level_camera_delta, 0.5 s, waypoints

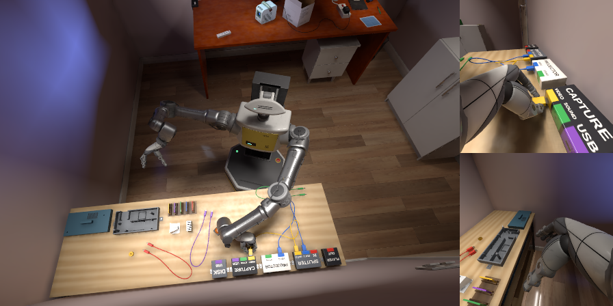R -466 1092 481, 0 82 -57, -100 0 1, 104, tips 9 -10 133, 25 112 135, 6 113 135, -11 113 131. L 72 1306 42, 15 81 -57, -99 9 -14, 6, tips 16 -36 134, 17 -67 135, 7 -48 68, -11 -46 60. Base. Camera 1335, -3 89 45, 100 3 0

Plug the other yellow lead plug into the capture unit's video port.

R500500499i500500500m500500500r500500500 L499501511500500500494t503478492i504523491m500500500r500501501 B500500500
